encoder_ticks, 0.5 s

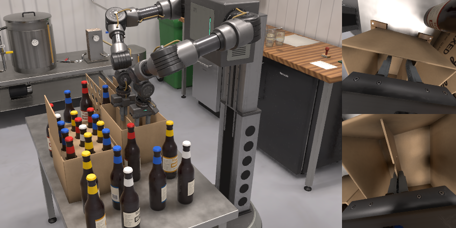R joints 86 6 -125 90 -54 -7 82, 493 -88 162, 5 0 -100, -100 -3 -5, 2. L joints 81 11 -115 98 -56 -12 86, 452 57 172, 1 -14 -99, 100 5 0, 39. Torso joints 894. Base. Camera 980 1502 988, -38 -81 -44, -91 42 0
3024,2119,627,3072,1433,1970,2978,2,2972,2178,737,3159,1413,1916,3030,39,894,0,0,2048

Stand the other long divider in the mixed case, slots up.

3030,2120,630,3079,1426,1971,2982,16,2972,2178,737,3159,1413,1916,3030,39,894,0,0,2048
